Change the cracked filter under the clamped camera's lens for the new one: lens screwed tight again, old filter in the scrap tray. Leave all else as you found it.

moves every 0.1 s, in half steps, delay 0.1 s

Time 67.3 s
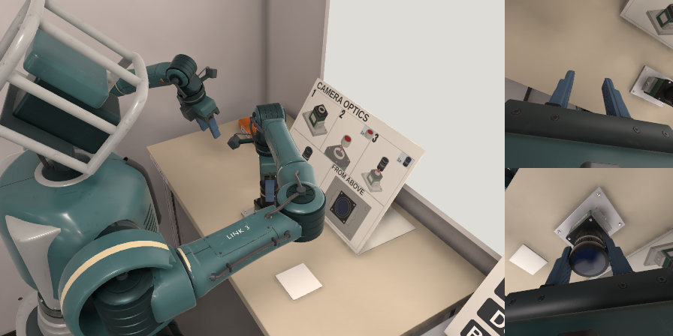C537 R508686470500600501510499600049e518634396 L470671516524595520565500424044e390644531

R504500498502614500500
R504500498502612500500
R504500496500614500500
R504500496500614500500
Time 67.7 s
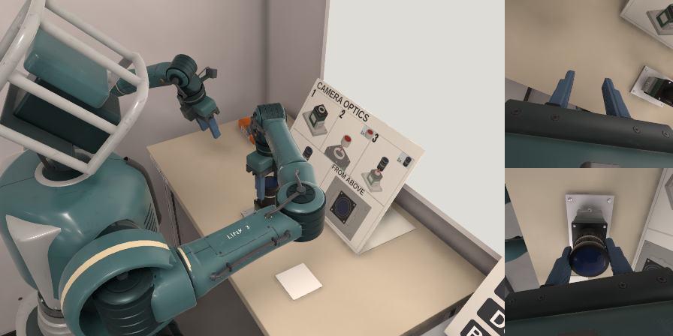C537 R508686471500600502580499559049e518634396 L470671516524595520565500424044e390644531

R504500496500616500500
R501500494500616500500
R501500494498612500500e502506496
R499500494498612500500
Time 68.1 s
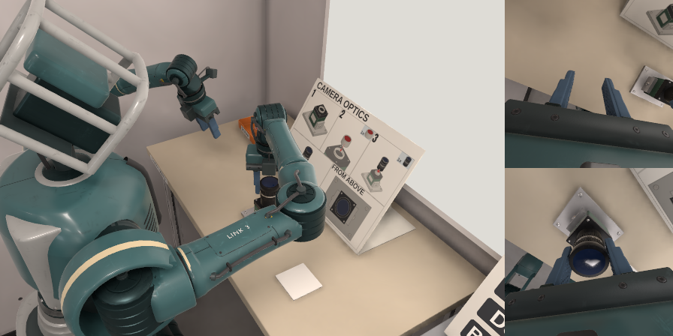C537 R509686471500600502598500479049e519634395 L470671516524595520565500424044e390644531

R499500494500614500500
R500500496500614500500
R498500496500614502500
R498500496500612502500
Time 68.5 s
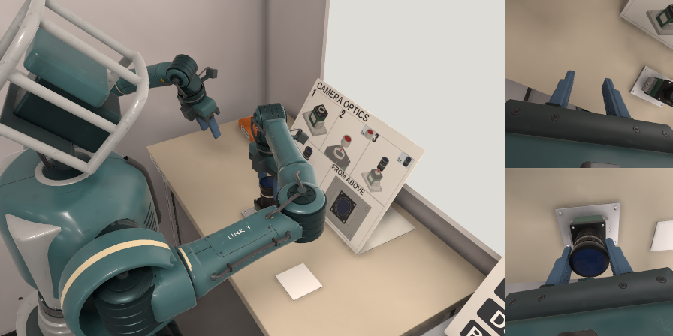C537 R509686471501600502550501413049e519634395 L470671516524595520565500424044e390644531

R498498496500612502500
R498498498500614502500
R498500498500612500500
R498498500500614500500
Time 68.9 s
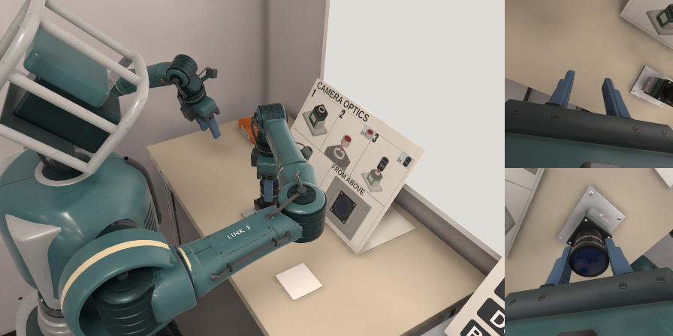C537 R509686470500600501469501405049e519634395 L470671516524595520565500424044e390644531

R498498500500604500500
R498498500502566500500
R500498500502526500500
hold
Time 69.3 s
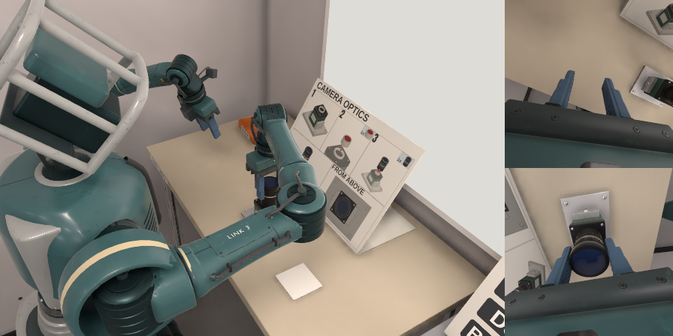C537 R509686470500600501415501448049e519634395 L470671516524595520565500424044e390644531

R500498502500500500500
hold
hold
R500498502500450500510
R500498502500400500508
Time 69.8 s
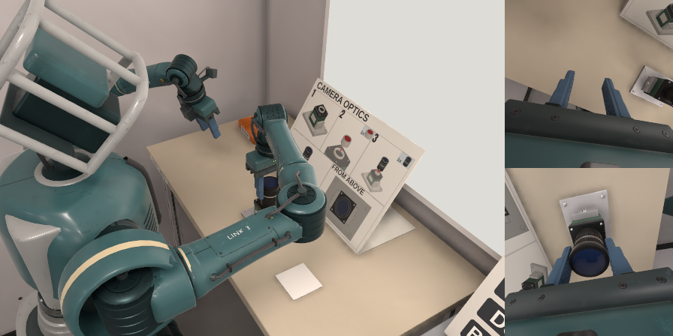C537 R509686470500600501414501449049e519634395 L470671516524595520565500424044e390644531

R500500500500382500500
R500502498500380500500
R500502498500380498500
R500500500500380498500
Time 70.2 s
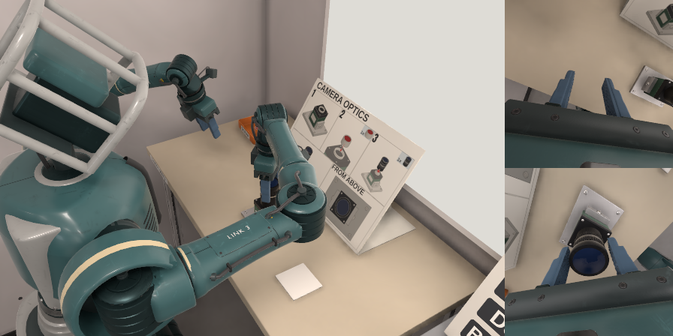C537 R509686470500600501477501403057e519634395 L470671516524595520565500424044e390644531

R500500500500382500500
R500500500500380500500
R500500500500378500500
R500500500500380500500
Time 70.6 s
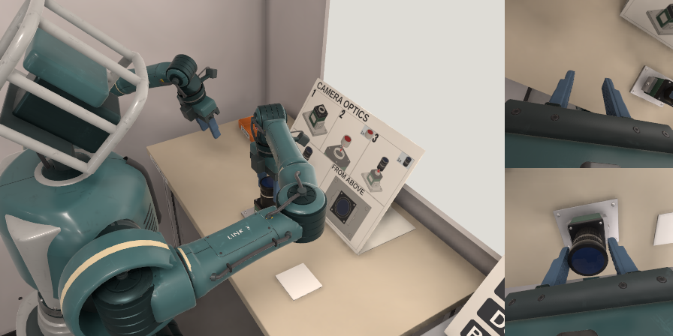C537 R509686470500600501561501421057e519634395 L470671516524595520565500424044e390644531

R500500500500382500500
R500500500500382500500
R500500500500378500500
R500500500500378500500
